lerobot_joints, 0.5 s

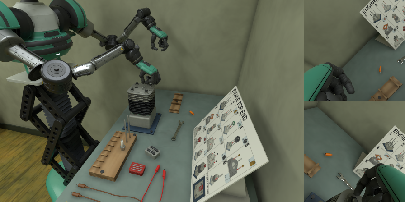R joints 56 4 -68 84 20 -84 61, 508 102 212, 0 0 -100, 99 10 0, 6, tips 18 32 106, 18 62 108, 6 43 74, -10 40 66, -22 39 59. L joints 31 42 -6 110 47 -93 9, 503 305 335, 0 0 -100, -98 18 0, 10, tips 18 -29 106, 17 -64 108, 6 -43 74, -10 -40 66, -22 -39 59. Torso joints 388. Base. Camera 747 -676 582, -25 83 -49, 96 28 -1
{"right_j1.pos": 56.5, "right_j2.pos": 4.5, "right_j3.pos": -67.8, "right_j4.pos": 83.7, "right_j5.pos": 20.3, "right_j6.pos": -83.9, "right_j7.pos": 60.7, "right_grip.pos": 6, "right_thumb_x.pos": 18.0, "right_thumb_y.pos": 31.8, "right_thumb_z.pos": 106.1, "right_index_x.pos": 18.0, "right_index_y.pos": 62.4, "right_index_z.pos": 107.6, "right_middle_x.pos": 6.0, "right_middle_y.pos": 43.4, "right_middle_z.pos": 74.0, "right_ring_x.pos": -9.9, "right_ring_y.pos": 40.4, "right_ring_z.pos": 65.8, "right_little_x.pos": -21.6, "right_little_y.pos": 39.5, "right_little_z.pos": 59.4, "left_j1.pos": 30.6, "left_j2.pos": 42.3, "left_j3.pos": -5.5, "left_j4.pos": 109.7, "left_j5.pos": 46.9, "left_j6.pos": -92.8, "left_j7.pos": 8.9, "left_grip.pos": 10, "left_thumb_x.pos": 17.6, "left_thumb_y.pos": -29.2, "left_thumb_z.pos": 106.4, "left_index_x.pos": 17.5, "left_index_y.pos": -64.4, "left_index_z.pos": 108.1, "left_middle_x.pos": 6.5, "left_middle_y.pos": -43.5, "left_middle_z.pos": 73.7, "left_ring_x.pos": -10.0, "left_ring_y.pos": -40.1, "left_ring_z.pos": 65.7, "left_little_x.pos": -21.5, "left_little_y.pos": -38.8, "left_little_z.pos": 59.2, "t1.pos": 388.1, "forward.pos": 0.0, "left.pos": 0.0, "turn_left.pos": 0.0}

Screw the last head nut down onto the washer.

{"right_j1.pos": 57.9, "right_j2.pos": 10.1, "right_j3.pos": -67.7, "right_j4.pos": 85.5, "right_j5.pos": 32.6, "right_j6.pos": -71.5, "right_j7.pos": 39.8, "right_grip.pos": 6, "right_thumb_x.pos": 18.3, "right_thumb_y.pos": 31.5, "right_thumb_z.pos": 106.3, "right_index_x.pos": 17.9, "right_index_y.pos": 62.2, "right_index_z.pos": 107.8, "right_middle_x.pos": 5.9, "right_middle_y.pos": 43.5, "right_middle_z.pos": 73.7, "right_ring_x.pos": -9.9, "right_ring_y.pos": 40.4, "right_ring_z.pos": 65.9, "right_little_x.pos": -21.4, "right_little_y.pos": 39.5, "right_little_z.pos": 59.1, "left_j1.pos": 30.9, "left_j2.pos": 42.3, "left_j3.pos": -5.6, "left_j4.pos": 109.7, "left_j5.pos": 46.9, "left_j6.pos": -93.0, "left_j7.pos": 9.0, "left_grip.pos": 10, "left_thumb_x.pos": 17.6, "left_thumb_y.pos": -28.6, "left_thumb_z.pos": 106.4, "left_index_x.pos": 17.3, "left_index_y.pos": -64.2, "left_index_z.pos": 107.9, "left_middle_x.pos": 6.5, "left_middle_y.pos": -43.6, "left_middle_z.pos": 74.0, "left_ring_x.pos": -10.0, "left_ring_y.pos": -40.1, "left_ring_z.pos": 65.8, "left_little_x.pos": -21.3, "left_little_y.pos": -38.9, "left_little_z.pos": 59.3, "t1.pos": 386.9, "forward.pos": -0.1, "left.pos": -0.1, "turn_left.pos": 0.0}
